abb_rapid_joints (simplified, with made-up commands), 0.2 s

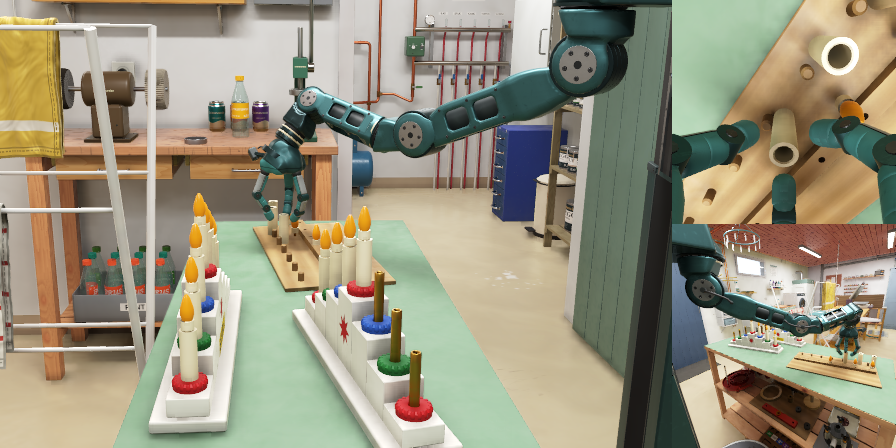R joints 29 59 46 32 -81 126, 647 -243 76, 0 0 -100, -89 -45 0, 43, tips 0 -29 152, 26 15 152, -26 15 152. Torso joints 601. Base. Camera 343 1350 479, 11 -96 -25, -99 -12 1
MoveAbsJ [28.6,59.4,45.8,32.4,-81.1,126.5], v10, fine, tool0;
g_MoveTo 42.6;
Set_thumb [0.0,-28.8,152.2];
Set_index [25.6,14.8,152.4];
Set_middle [-26.4,15.2,151.9];
Set_torso [600.6];
Set_base [0.0,0.0,0.0];

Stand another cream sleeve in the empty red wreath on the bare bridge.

MoveAbsJ [28.6,59.0,44.6,32.6,-79.8,125.5], v50, fine, tool0;
g_MoveTo 35.5;
Set_thumb [0.0,-24.9,152.3];
Set_index [21.7,12.8,152.4];
Set_middle [-23.4,13.2,151.9];
Set_base [0.1,0.0,0.0];
